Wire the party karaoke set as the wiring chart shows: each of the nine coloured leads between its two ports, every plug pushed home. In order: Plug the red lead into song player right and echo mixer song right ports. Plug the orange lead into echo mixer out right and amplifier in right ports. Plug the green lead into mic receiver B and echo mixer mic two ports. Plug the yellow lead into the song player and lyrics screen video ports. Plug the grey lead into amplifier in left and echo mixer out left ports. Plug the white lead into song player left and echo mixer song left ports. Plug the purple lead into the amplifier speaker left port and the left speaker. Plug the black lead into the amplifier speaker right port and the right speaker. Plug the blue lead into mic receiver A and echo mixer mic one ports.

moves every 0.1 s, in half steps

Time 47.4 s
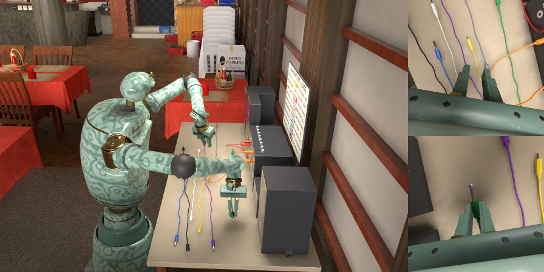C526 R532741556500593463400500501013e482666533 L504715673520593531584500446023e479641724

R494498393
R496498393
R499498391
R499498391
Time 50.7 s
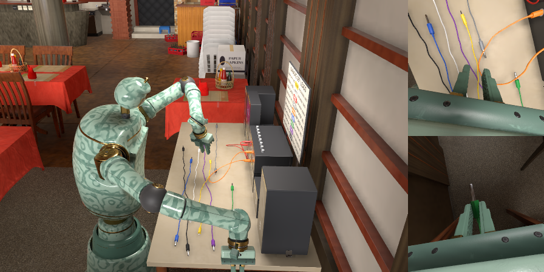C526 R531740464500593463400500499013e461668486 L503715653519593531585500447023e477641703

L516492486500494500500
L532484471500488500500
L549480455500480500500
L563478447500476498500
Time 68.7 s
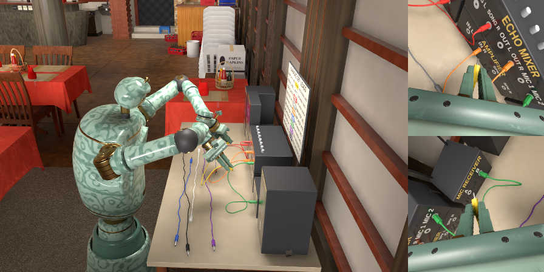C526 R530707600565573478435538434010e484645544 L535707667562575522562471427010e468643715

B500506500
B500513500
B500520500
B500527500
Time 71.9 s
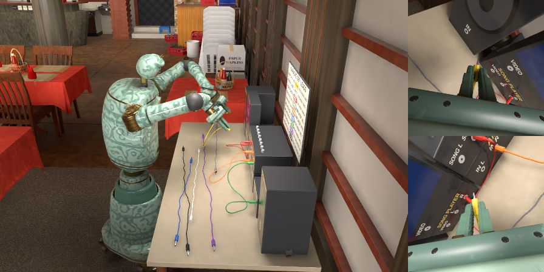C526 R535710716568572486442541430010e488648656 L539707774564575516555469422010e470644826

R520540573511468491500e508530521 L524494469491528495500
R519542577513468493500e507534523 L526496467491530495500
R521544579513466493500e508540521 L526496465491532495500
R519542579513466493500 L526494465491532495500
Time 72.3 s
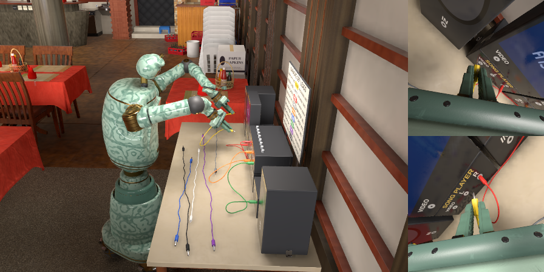C526 R539719732572569507461549422010e489654662 L545707767568573497537463415010e470648828

R517544578515466496500 L526494465491532495500
R517542578515466496500 L526496465490532497500
R517542578515466496500 L524502467490532497500
R519542577515466496500 L524510469490530499500
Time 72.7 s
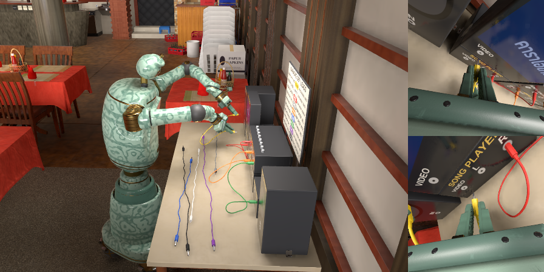C526 R543728748570565530481557420010e491667666 L550706759567571477516456411010e471652829

R533540564514470498500 L523524474490528499500
R547538550512474497500 L523536478490526499500
R551528526508482499500 L520542486492520499500
R545516509504490498500 L515540494496512500500
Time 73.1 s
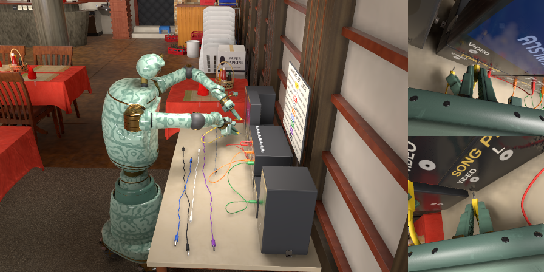C526 R552736759564561547496563423010e490679670 L555713755561569461500451413010e473658828

R528504501502496498500 L506524499498506500500
R510500499502498498500
hold
hold
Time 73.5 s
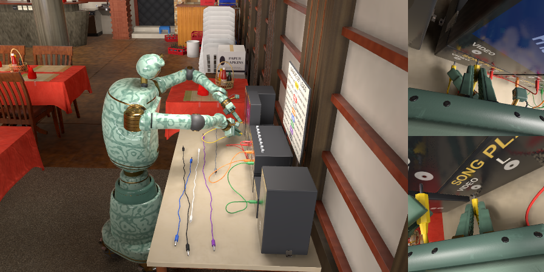C526 R556737759563560549498565424010e489681671 L556716755560568459498450414010e474660828

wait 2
R498498502
L498498500
R498498502
hold
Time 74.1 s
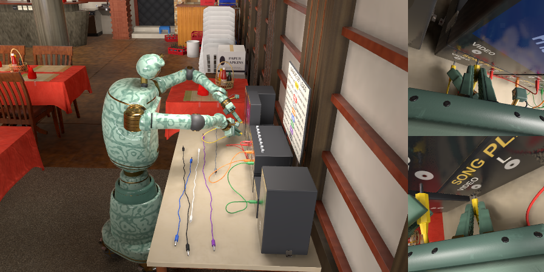C526 R555737759563560549498565424010e489681671 L556716755560568459498450413010e474660828

L498498500
hold
R500500498 L500500502
R500502496 L504500502
R503504492500502500500 L505502505500502500500
R503504492 L505502505
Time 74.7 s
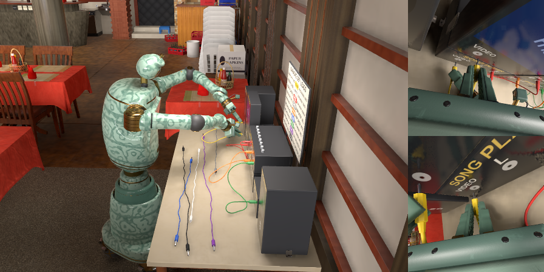C526 R556737759564560549497565424010e489681671 L557717756560568458497450414010e474660828

R505502493 L505502505
R509500495 L508500501
R510500497 L510500499
R510500499 L510498499
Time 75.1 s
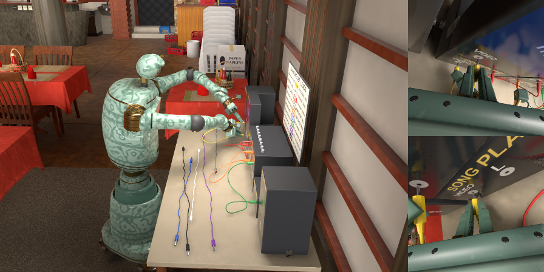C526 R558738758564560548497565424010e489682671 L559717756560569458497450414010e475660827

R510498501 L510498501
R512498499 L510498499
R512500499 L514498500
R514500500 L518496500
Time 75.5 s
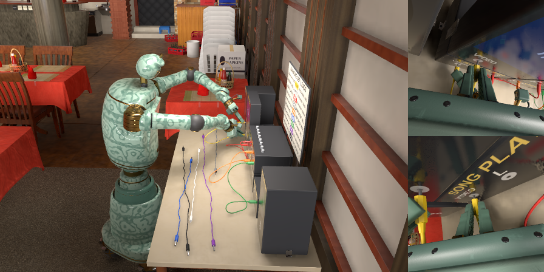C526 R560738758564560549497565424010e489682672 L561717756559569458497450414010e476660826

R516500500 L516496502
R516500500 L516496502
R520500500 L518496502
R522500499 L522496501
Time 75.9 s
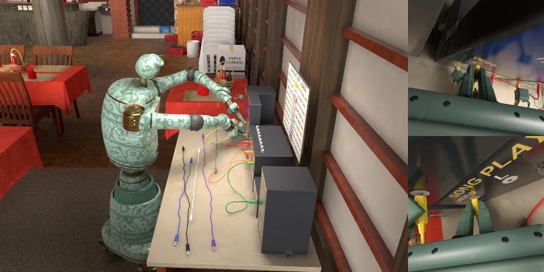C526 R561737758563561548497564424010e488682674 L562717756558570458497450414010e477661825

R522500499 L522496501
R516500500
R516500500500502498500 L514496502
hold
hold
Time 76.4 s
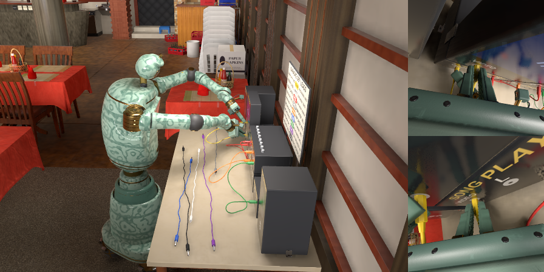C526 R561737758563561549497564424010e488683674 L563717755558570458497450413010e477661824

R508500499 L508496501
R502500500500502498513 L502496502500498496514
R500500500 L500496502
hold
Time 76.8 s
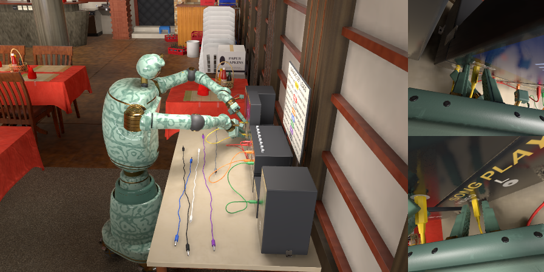C526 R562738757563560548496564424023e489682673 L563717756559569459497450413024e477660825

R498498502500500498500
R498496500
R498498500
hold
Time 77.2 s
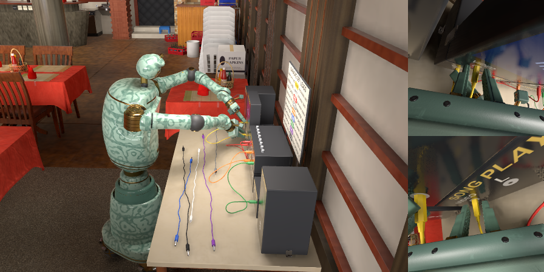C526 R562738758564560548497564424023e488682673 L563717756560569459497450413024e477660825

hold
R483484488 L481486508
R469466476498504502500 L462472518500496500500
R454450462494512501500 L437468523504486500500
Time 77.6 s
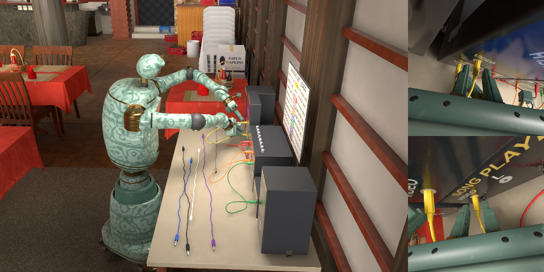C526 R557733755565561546495564423023e490679669 L558714758561569460499450413024e474659828

R445448457490522503500 L423474525508478503500
R441466451487530505500 L430488532510472503500e467476524
R440488449485534506500 L445502540511468505500
R439502451485534506500 L462512546511466505500
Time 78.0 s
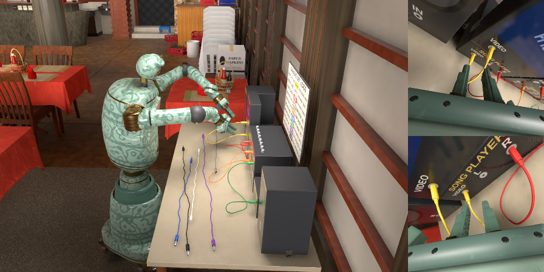C526 R545728745570566527477556421023e491667664 L545712766565572478518457412024e467655834

R437504450483536508500 L472518549511464507500
R435504450485536510500 L478520552511462507500
R433504450485536510500 L478522552511464507500
R435504450485536510500 L478522550511464509500
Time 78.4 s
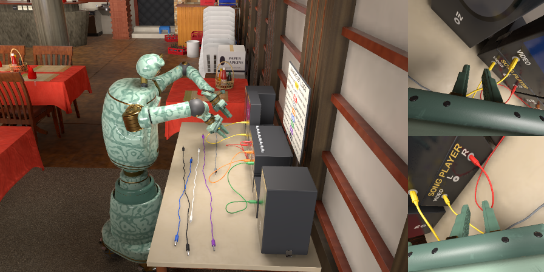C526 R532729735569572502455546424023e490659667 L541716776565576500542465416024e466654834

R435504450486536513500 L478522552509464509500
R433504450488536513500 L478522552509464509500
R436504448488536515500 L476522550509464511500
R442506447488536515500 L476520548509464511500
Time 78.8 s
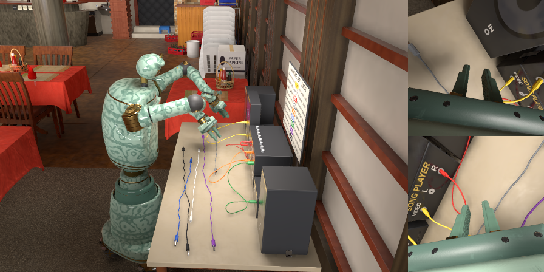C526 R519730724560577480433535435023e488655671 L536721787556580520564473428024e467653833

R450504446490536515500 L476522550509464511500
R460504445492536515500 L476522548507464511500
R470504442492536515500 L474520547505464513500
R481506437494536517500 L474520547505466513500
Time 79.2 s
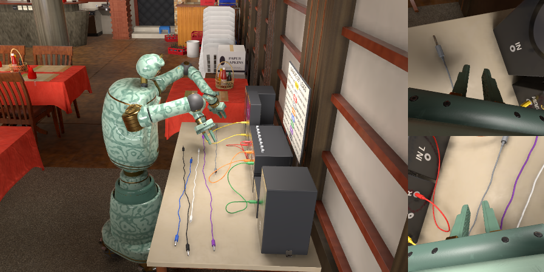C526 R512732713545581463416524452023e488653670 L531726797542583537582481447024e468652832

R489506436494536517500 L472520547505466513500
R500506434496536518500 L473520545503464512500
R506506432496534516500 L473520545503464512500
R514506431498534516500e508514453 L475520545503464512500
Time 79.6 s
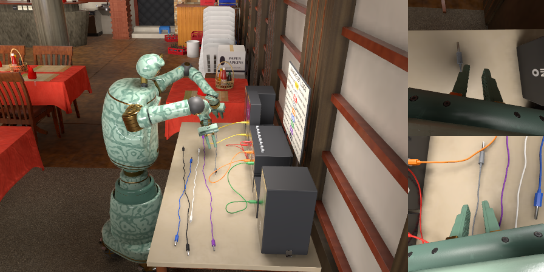C526 R512733699524585452404513474023e489654662 L526730807524585547595490469024e469653831

R516506433498534516500e507520455 L475520543501466512500e502502496
R518506436500534516500e505516456 L475520539501468512500e500504498
R515508441500532514500 L478520536499470510500
R511520457501524510500 L481530526499476508500
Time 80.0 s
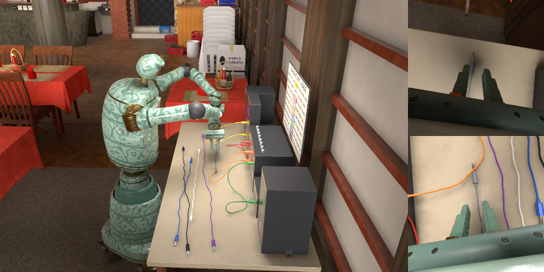C526 R516735686503586450400502498023e490658653 L521735815506587550600498491024e469655832

R505530478501516506500 L488534515499482506500
R501524492 L493524505
hold
R498500500500500500500 L498500500500500500500
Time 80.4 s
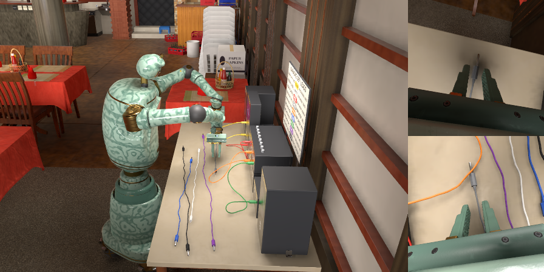C526 R517739685499587450400500503023e491661652 L520739816502587550600500497024e471658831

hold
hold
hold
hold
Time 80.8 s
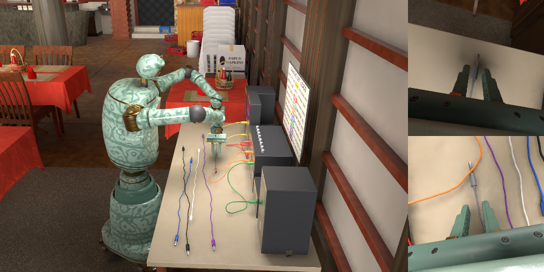C526 R517739685498587450400500503023e491662652 L520739816501587550600500497024e471658831

L502516500
L504534500
L504546500
L502544500
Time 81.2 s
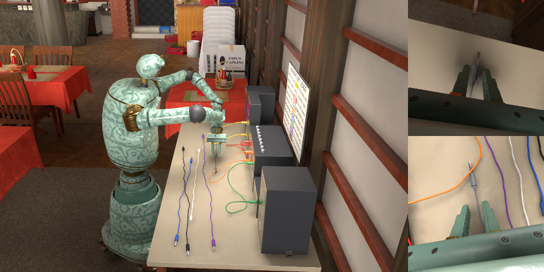C526 R517739685498587450400500503023e491662652 L521747816501587550600500497024e473661830

L500536500
L500524500
L500512500500502498500
hold
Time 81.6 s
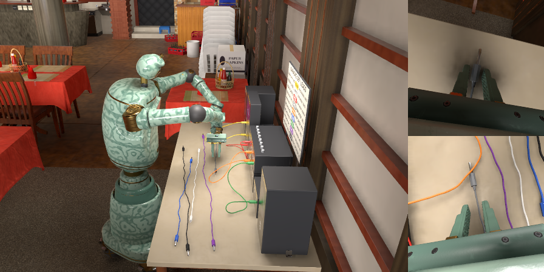C526 R516739685498587450400500503023e491661652 L521751816502587550600499496024e474664829

hold
hold
L498502500500500500476
hold
hold
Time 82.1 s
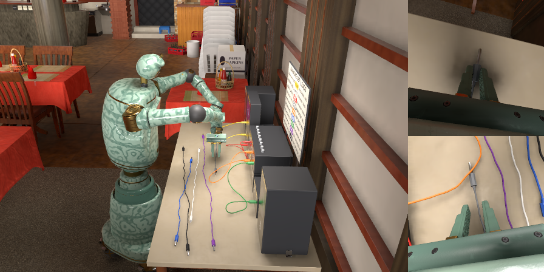C526 R516739685498587450400500503023e491662652 L521751816503586550600499496013e474664829

hold
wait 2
L498484502
L499464506
L499448522
